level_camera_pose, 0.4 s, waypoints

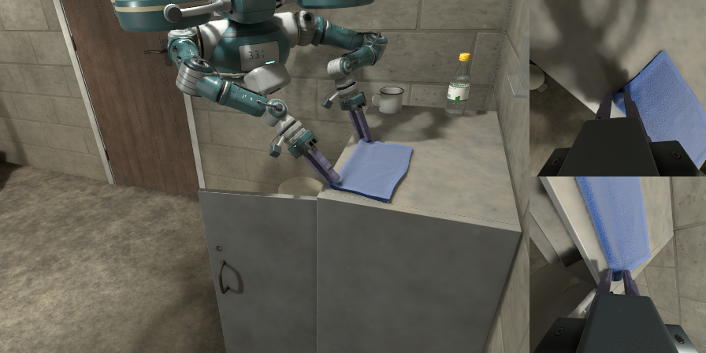R 143 510 879, 62 70 -35, 40 -67 -62, 21. L 284 509 1133, 35 93 -13, 43 -28 -86, 22. Camera 1435, -3 49 87, 100 7 0
R536628470562570465540433438021 L571627533535593487543472414022

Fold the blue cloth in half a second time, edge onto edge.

R536624471562571465540434437022 L571623533534593487542472413022
